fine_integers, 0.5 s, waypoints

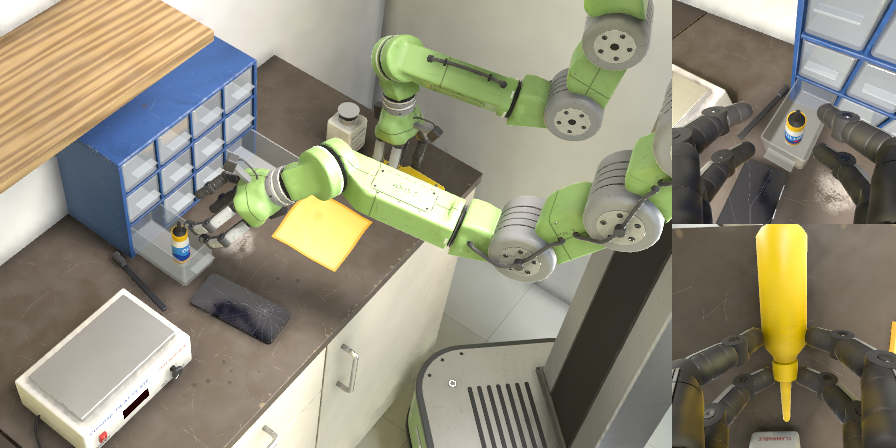R 302 -281 43, -10 11 -99, 71 70 0, 29, tips 19 -22 145, 18 23 145, -18 16 145, -18 -14 145. L 674 -87 168, 75 -23 -63, -30 -95 -1, 50, tips 19 33 147, 18 -33 147, -18 -32 146, -18 33 146. Camera 683 964 1405, -14 -63 -77, -99 13 7
30174,-28129,4317,-11585,-27678,-930,2949,1852,-2203,14546,1842,2346,14529,-1842,1597,14541,-1842,-1446,14515,67403,-8691,16838,26938,-4171,12944,5036,1862,3332,14680,1842,-3305,14667,-1842,-3236,14640,-1842,3304,14648

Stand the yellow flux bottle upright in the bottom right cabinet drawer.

35404,-28325,13128,-13834,-29725,2123,1449,1845,251,13461,1842,-1061,12928,-1842,-1876,12564,-1842,1922,12539,64704,1294,20645,28287,-308,13553,5068,1863,3338,14677,1842,-3334,14645,-1842,-3269,14645,-1842,3245,14669
